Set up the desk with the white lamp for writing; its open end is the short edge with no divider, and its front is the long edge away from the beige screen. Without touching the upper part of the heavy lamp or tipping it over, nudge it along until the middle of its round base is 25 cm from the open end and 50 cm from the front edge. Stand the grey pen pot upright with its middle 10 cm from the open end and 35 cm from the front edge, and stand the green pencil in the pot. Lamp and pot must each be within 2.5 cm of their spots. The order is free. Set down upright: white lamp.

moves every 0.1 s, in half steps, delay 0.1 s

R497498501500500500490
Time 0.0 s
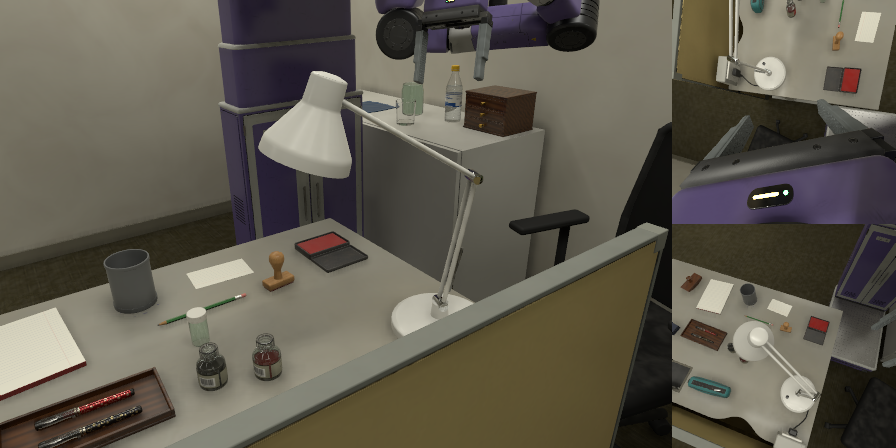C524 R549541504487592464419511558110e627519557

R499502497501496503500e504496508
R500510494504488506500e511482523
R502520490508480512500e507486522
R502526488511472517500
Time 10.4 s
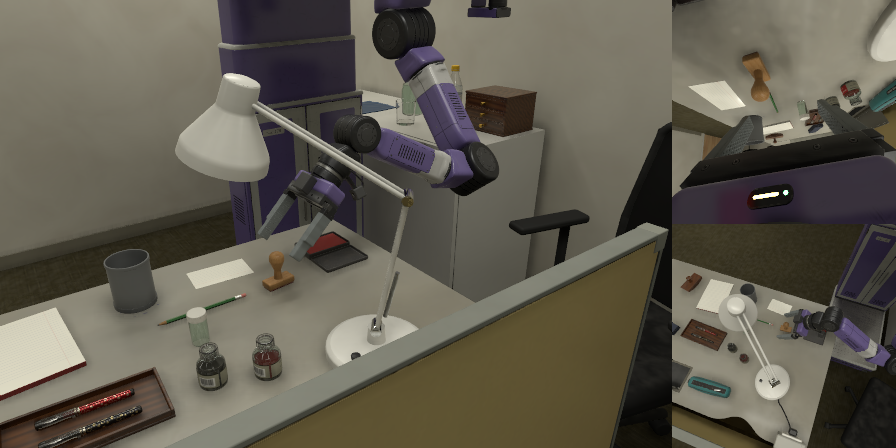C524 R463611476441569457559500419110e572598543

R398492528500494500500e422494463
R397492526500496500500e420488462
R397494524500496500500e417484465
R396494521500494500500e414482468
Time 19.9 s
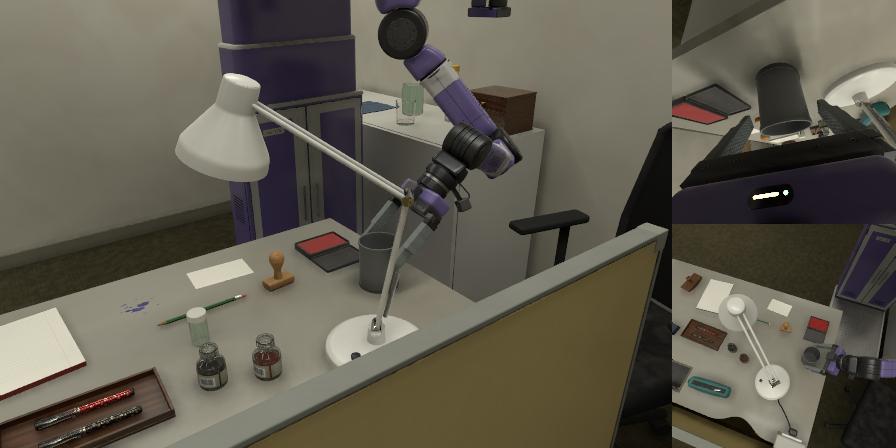C524 R516617482434569470541500409110e598598574

R465428502504496495460
R430460493502496494460
R407492487501494496460e467492428
R397504485503494497466
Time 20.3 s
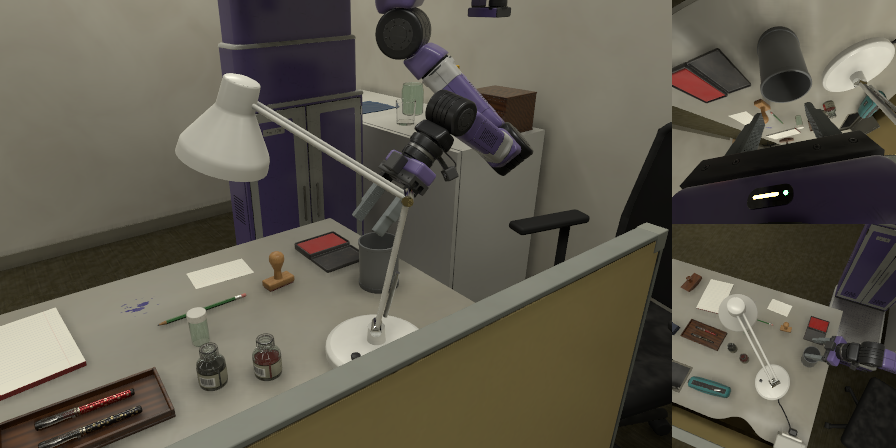C524 R506605482438572470544500410068e599593563

R397506484501494496500
R397506484501494496500
R397506484501494496500
R399506484501494496500
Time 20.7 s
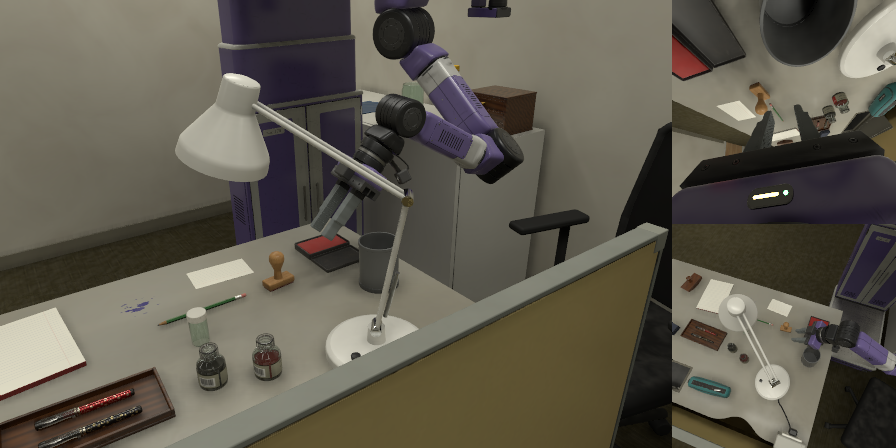C524 R484607478442575469548501412036e588592547

R399506484501494496500
R399508484501494496500e425480436
R399508484501494496500
R404516482501494496500
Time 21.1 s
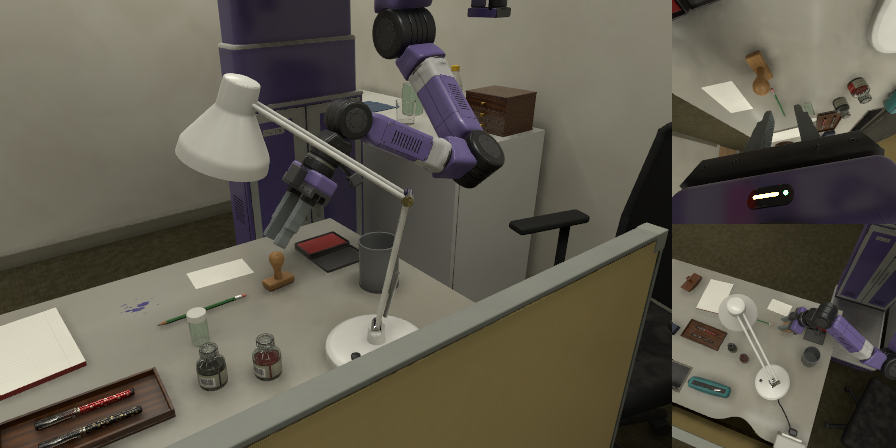C524 R462609475446578468552501414036e572588532

R412526478501494496500
R435532478500496496500
R462530482499498497500
R484518490500498500500
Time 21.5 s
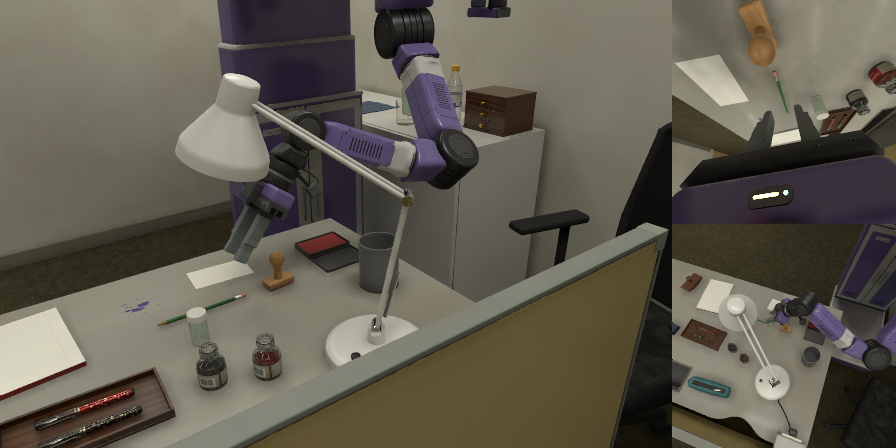C524 R445614470450580467555500416036e556585523

hold
hold
R500498500
R498502499
R491520497
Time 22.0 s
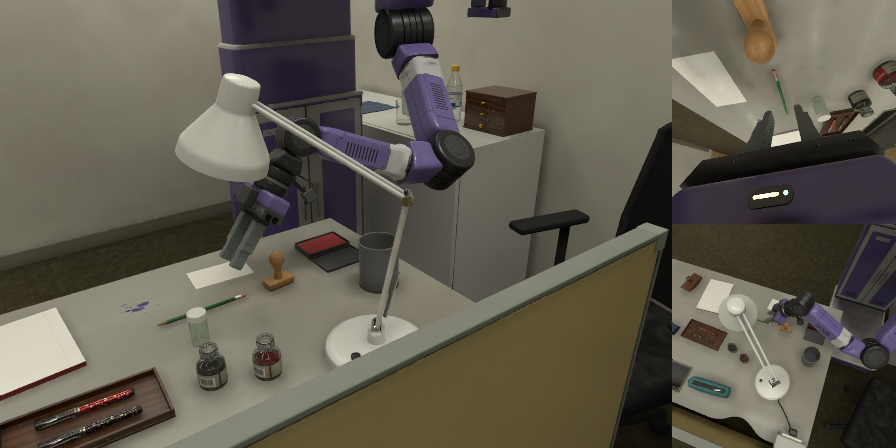C524 R443616469449580467555500417036e553586523

R483542494
R476558491500502500500e481510506
R474564490e479510505
R479550492
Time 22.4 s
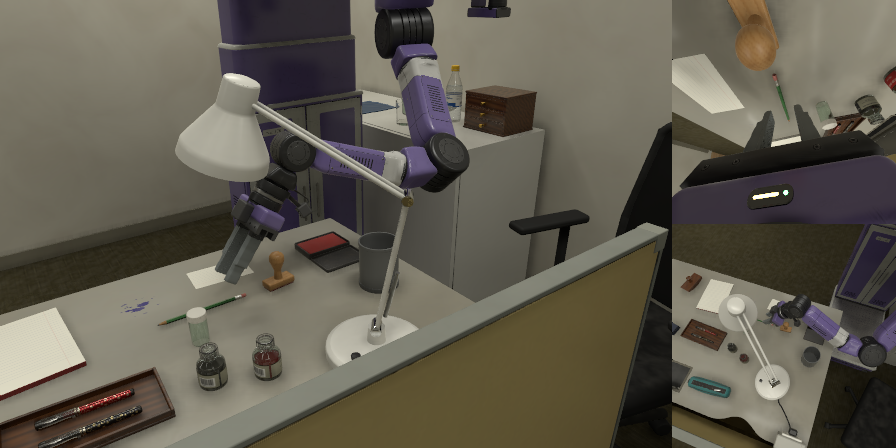C524 R440625468450580467555500416036e551587524

R489536496
R494526498
R496522500
R498512499
